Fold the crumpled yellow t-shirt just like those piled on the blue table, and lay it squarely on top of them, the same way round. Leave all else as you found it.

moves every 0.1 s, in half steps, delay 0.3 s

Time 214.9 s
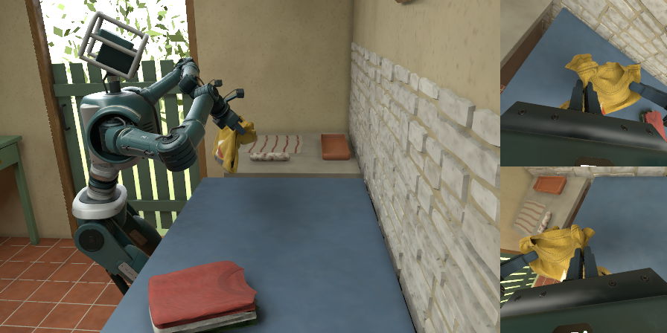C519 R495590612547569555553528420005e455576512 L484590644571569484505472404005e434545727

B494485500
B493483500
B492481500
B491479500
B490476501
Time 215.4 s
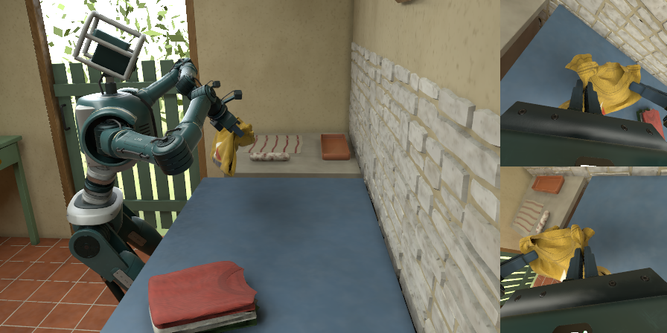C519 R493590605547569555553528420005e453576505 L482590637571569484505472404005e432545720

B489475501
B489473500
B488471500
B488470500
B487469500
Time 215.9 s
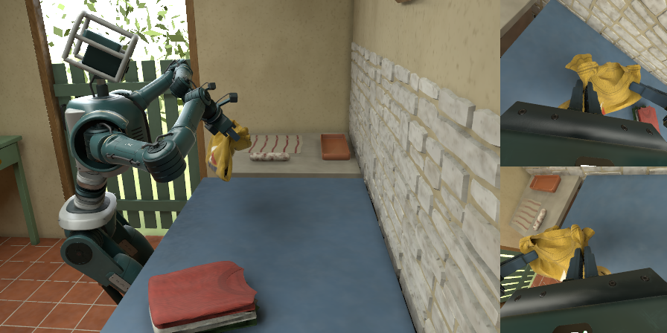C519 R489590592547569555553528420005e451576493 L479590624571569484505473404005e429545708

B486467500
B485465500
B485464500
B485463500
B485463501
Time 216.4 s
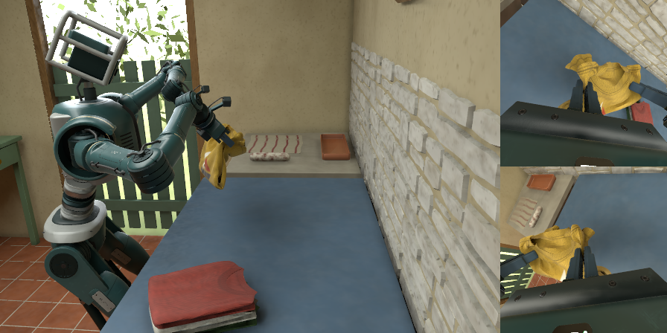C519 R485590575547569555553528420005e446576476 L475590606571569484505472404005e425545691

B484462501
B483461500
B483460500
B483459500
B483459501
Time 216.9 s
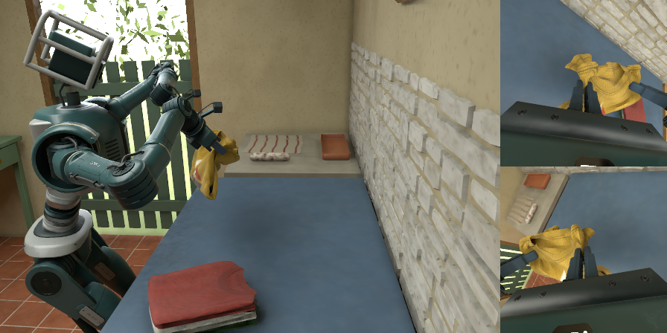C519 R481590556547569555553528420005e441576456 L470590588571569484505472404005e420545670

B483459500
B483458500
B483458500
B483458501
B483459501
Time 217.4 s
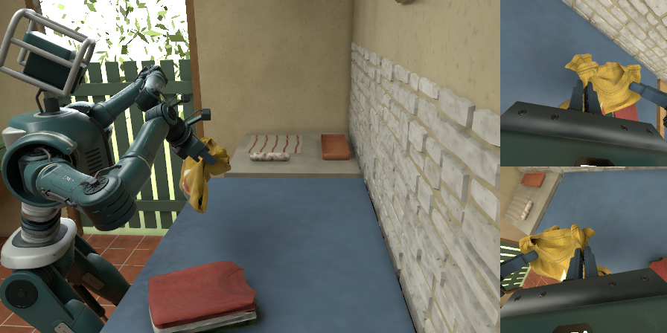C519 R474590531547569555553528420005e436576433 L464590563571569484505472404005e414545648

B483459500
B483460500
B483461500
B484461500
B484462500
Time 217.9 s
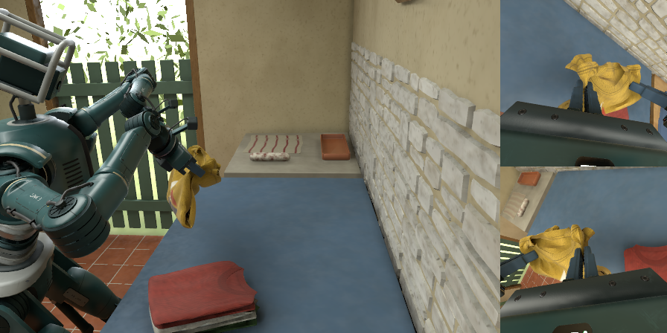C519 R469590510547569555553528420005e430576410 L459590542571569484505472404005e408545624

B484463500
B485464501
B486465501
L501500502 B486466500
B486467500
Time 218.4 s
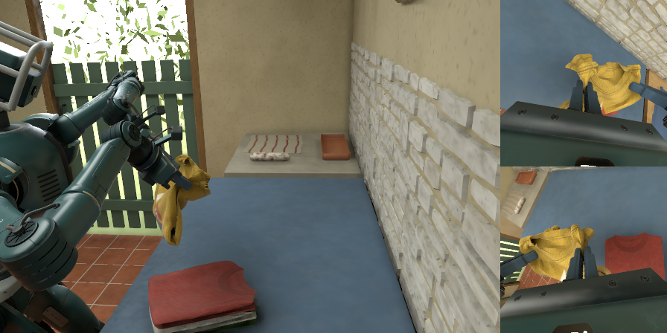C519 R464590488547569555553528420005e425576388 L453590520571569484505473404005e403545603

B487469500
B488471500
B488472500
B489474500
B490476500
